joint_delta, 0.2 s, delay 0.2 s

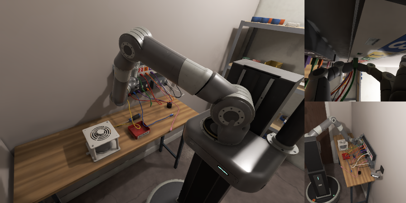R joints 60 64 -15 95 108 -92 4, 6 -687 1127, -80 -59 9, 13 -1 99, 7, tips 0 -17 156, 30 126 156, 0 14 159, -30 126 156. Torso joints 919. Base. Camera 516 160 1562, -52 -66 -55, -81 58 7

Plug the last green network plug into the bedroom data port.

R493501499496511494497508t500495500i500500500m500504500r500500500 B500500500
